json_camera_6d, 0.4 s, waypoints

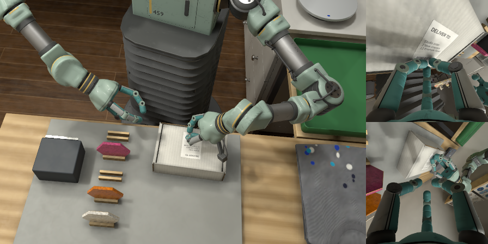R -132 -19 1039, 79 53 32, 57 -43 -70, 24, tips 0 -20 147, 17 10 147, -17 10 146. L 28 39 1109, -55 22 80, -58 59 -56, 6, tips 0 13 146, 6 -3 144, -11 -7 147. Camera 1854, 6 -52 -85
{"right": {"position": [-0.132, -0.019, 1.039], "rotation": [0.232, -0.731, 0.642, 0.573, -0.431, -0.697], "gripper": 0.024, "thumb": [0.000, -0.020, 0.147], "index": [0.017, 0.010, 0.147], "middle": [-0.017, 0.010, 0.146]}, "left": {"position": [0.028, 0.039, 1.109], "rotation": [0.598, 0.775, 0.204, -0.579, 0.594, -0.559], "gripper": 0.006, "thumb": [0.000, 0.013, 0.146], "index": [0.006, -0.003, 0.144], "middle": [-0.011, -0.007, 0.147]}}

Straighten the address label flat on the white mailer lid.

{"right": {"position": [-0.132, -0.018, 1.039], "rotation": [0.232, -0.731, 0.642, 0.573, -0.430, -0.697], "gripper": 0.024, "thumb": [0.000, -0.020, 0.146], "index": [0.017, 0.010, 0.147], "middle": [-0.017, 0.010, 0.147]}, "left": {"position": [0.025, 0.037, 1.109], "rotation": [0.598, 0.773, 0.212, -0.582, 0.601, -0.547], "gripper": 0.031, "thumb": [0.000, 0.014, 0.146], "index": [0.038, -0.025, 0.154], "middle": [-0.011, -0.007, 0.147]}}
